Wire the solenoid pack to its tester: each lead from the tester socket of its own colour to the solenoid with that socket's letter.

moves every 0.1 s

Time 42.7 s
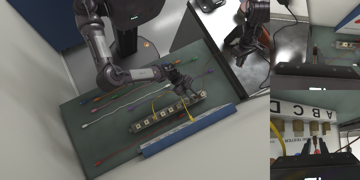C577 R583762301572542445561500579026e475684307 L632734338518591462410500456012e625665437

R494497504 L497499500
R487492509e496493498 L490499497
R479488515e490489496 L479499491
R474482519500499502500e482489494 L468499486
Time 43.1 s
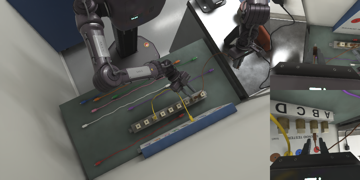C577 R577758306572542445561500579026e472681306 L626734335518591462410500456012e625664435

R471476521501498504500 L458498481
R473470520502495507500e464495491 L453499478
R476468515503493511500e462501494 L451500477
R475471508504492514500e466499496 L452499477
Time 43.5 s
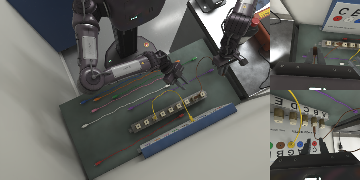C577 R566745313570553452554505584026e457678303 L606734325519591463410500456012e623657420

R469481501504491516500e470489499 L452498478
R463491495504491516500 L452499478
R459499491505491516500 L452499477
R456503489505491516500 L451499477
